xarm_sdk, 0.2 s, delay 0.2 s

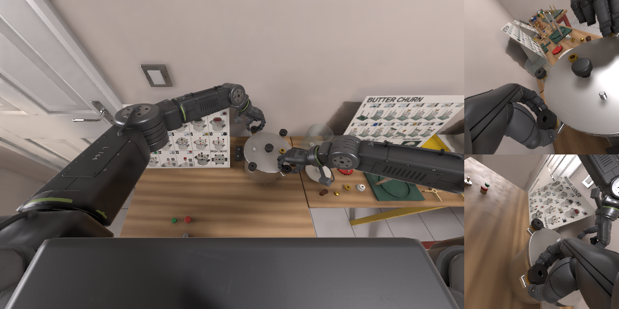R 378 -206 165, 0 -1 -100, 53 85 -1, 30, tips 12 19 105, 20 62 106, 5 61 105, -8 35 48, -18 35 44. L 574 -97 167, 0 1 -100, -18 98 1, 30, tips 13 -19 105, 20 -61 105, 5 -61 105, -8 -35 47, -18 -35 43. Base. Head 0 58. Camera 123 -2 678, 53 0 -85, 0 -100 0
right.set_servo_cartesian([378.4, -205.7, 165.4, -179.6, 0.1, 147.9])
right.set_gripper_position(316)
right.move_thumb(11.9, 18.7, 104.6)
right.move_index(20.1, 61.7, 105.9)
right.move_middle(5.1, 60.7, 105.2)
right.move_ring(-8.1, 35.3, 48.1)
right.move_little(-18.1, 34.8, 43.5)
left.set_servo_cartesian([573.7, -97.4, 167.1, 179.3, 0.1, -169.7])
left.set_gripper_position(316)
left.move_thumb(13.2, -18.5, 104.5)
left.move_index(20.3, -61.1, 105.3)
left.move_middle(5.1, -61.1, 105.4)
left.move_ring(-8.5, -35.0, 47.0)
left.move_little(-18.1, -34.7, 42.6)
base.move(0.0, 0.0, 0.0)
head.move(-0.1, 58.0)

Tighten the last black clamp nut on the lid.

right.set_servo_cartesian([379.7, -204.4, 166.4, -179.8, 0.2, 198.4])
right.set_gripper_position(399)
right.move_thumb(11.9, 15.1, 104.6)
right.move_index(20.1, 64.2, 105.9)
right.move_middle(5.1, 65.2, 105.2)
right.move_ring(-8.1, 35.4, 48.5)
right.move_little(-17.6, 34.0, 43.3)
left.set_servo_cartesian([571.2, -97.3, 166.8, 179.6, -0.1, -119.7])
left.set_gripper_position(387)
left.move_thumb(13.1, -15.0, 104.5)
left.move_index(20.3, -64.1, 105.3)
left.move_middle(5.1, -64.6, 105.4)
left.move_ring(-8.5, -34.4, 50.0)
left.move_little(-18.1, -34.2, 44.6)
